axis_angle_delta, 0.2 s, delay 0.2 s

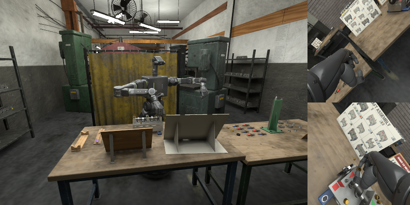R 474 -260 142, 0 0 -100, 100 0 0, 5, tips 20 32 106, 18 61 108, 6 44 70, -10 42 61, -22 41 56. L 413 360 204, 5 -5 -100, -77 63 -7, 12, tips 17 -28 107, 18 -66 108, 6 -43 74, -10 -40 66, -22 -39 60. Base. Camera 1452 -964 590, -81 53 -26, 55 84 -1

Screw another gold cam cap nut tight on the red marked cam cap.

right position: 0.0 0.0 0.0; rotation: -0.87 0.15 -0.47 0.1; gripper: 0.2; thumb: -1.3 0.2 0.0; index: 1.1 -0.3 0.0; middle: 0.0 0.0 -0.1; ring: 0.0 0.0 0.0; little: 0.0 0.0 0.0
left position: 0.0 0.0 0.0; rotation: -0.59 0.81 0.03 0.1; gripper: 1.2; thumb: 0.0 0.0 0.0; index: 0.0 0.0 0.0; middle: 0.0 -0.1 -0.1; little: 0.0 0.0 0.0
base: 0.0 0.0 0.0
